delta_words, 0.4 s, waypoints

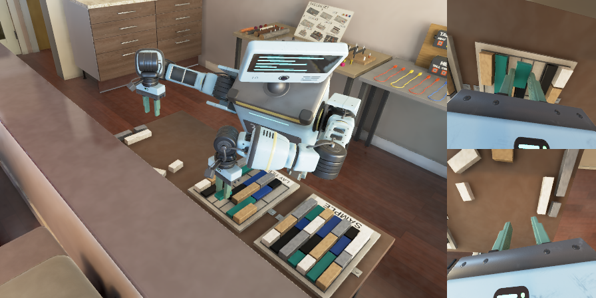R -254 676 1204, 0 100 -1, -87 1 49, 41. L 41 763 832, 0 100 -1, -67 1 74, 27. Base. Camera 842, 3 58 82, 100 -6 0

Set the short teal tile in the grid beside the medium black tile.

R right 0 L left 5 down 18 away 17 ccw 2 close 6 B500500500
